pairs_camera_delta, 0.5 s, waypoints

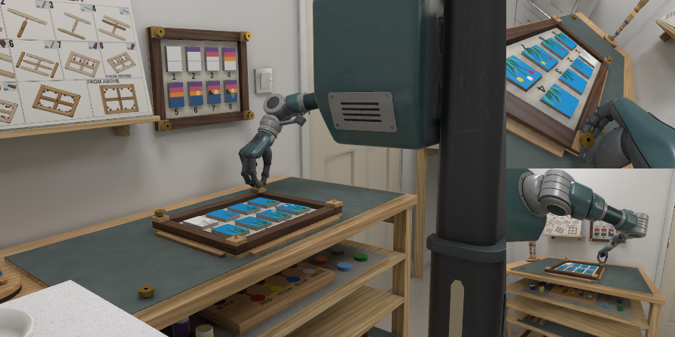R 17 37 1324, 4 98 19, -73 17 -67, 18, tips 14 30 124, 24 63 125, 6 63 125, -10 43 56, -22 41 51. Base. Camera 357, -4 -98 -19

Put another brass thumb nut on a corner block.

position x=+0 y=+0 z=+0 rotation rx=+1.6 ry=+45.5 rz=+9.3 grip=-15 thumb thumb_x=+1 thumb_y=+15 thumb_z=-4 index index_x=-1 index_y=-7 index_z=-2 middle middle_x=+0 middle_y=-8 middle_z=-3 ring ring_x=+0 ring_y=-1 ring_z=+0 little little_x=+1 little_y=-1 little_z=+0 | base forward=+0 left=+0 turn_left=+0.0
